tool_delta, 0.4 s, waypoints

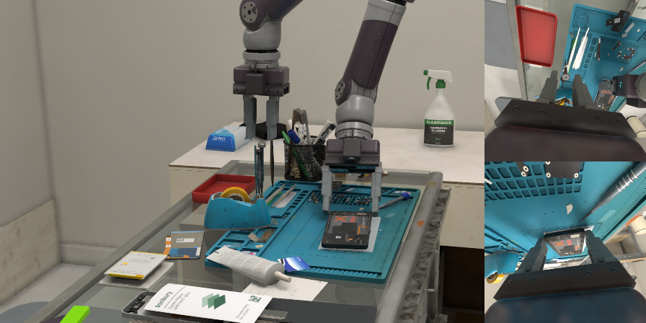R 177 461 1358, -12 80 -59, 98 0 -19, 74. L 24 346 1474, -3 100 -2, 94 2 -33, 31. Base. Camera 486, -1 26 96, 100 3 0

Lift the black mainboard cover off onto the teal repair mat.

R500500500500500500494 L481532476499501559502 B500500500
